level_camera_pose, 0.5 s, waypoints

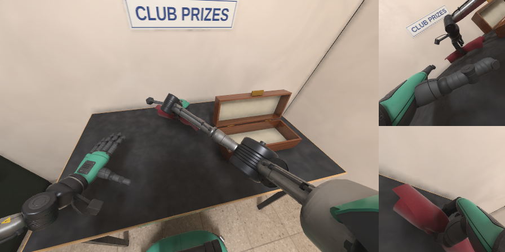R -45 449 542, 5 98 20, 26 -21 94, 26, tips 15 16 125, 24 59 126, 7 55 127, -10 41 66, -21 39 60. L -271 454 251, 10 85 51, -15 52 -84, 96, tips 123 -8 35, 27 -143 96, 5 -153 102, -18 -145 97, -40 -123 85. Base. Camera 518, 2 70 71, 100 -2 0
R489612386505598520526479594026t500500500i500500500m500500500r500500500l500500500 L432613313510585551485552416096t500500500i500500500m500500500r500500500l500500500 B500500500

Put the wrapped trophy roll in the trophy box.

R489609386505598520526479594003t501522496i498488497m499491495r500500495l501501495
